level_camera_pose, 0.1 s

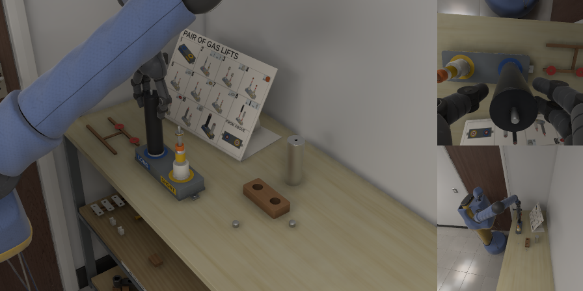R -190 910 1513, -3 100 0, -59 -2 81, 62, tips 0 -43 176, 15 41 178, -15 42 178. Base. Camera 1114, 0 57 82, 100 0 0
R453727628497600500441498581062t500500500i500500500m500500500 B500500500

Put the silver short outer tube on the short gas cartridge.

R453721628497600500441498581063i500501500m500501500
